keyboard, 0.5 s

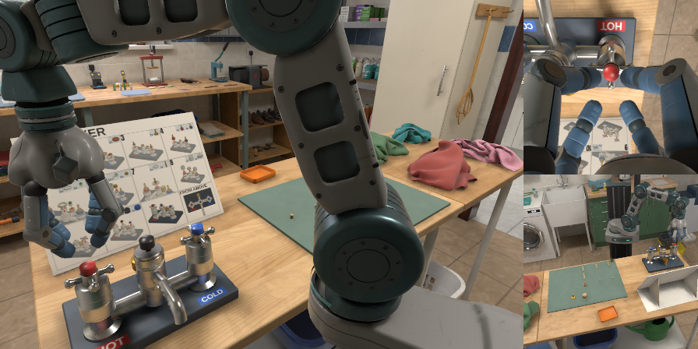R -258 270 380, 0 100 0, -99 0 15, 35, tips 0 -27 158, 28 0 157, 0 28 157, -28 0 158. Base. Camera 478, 1 41 91, 100 -2 0

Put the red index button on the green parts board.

> f46 s1 x1
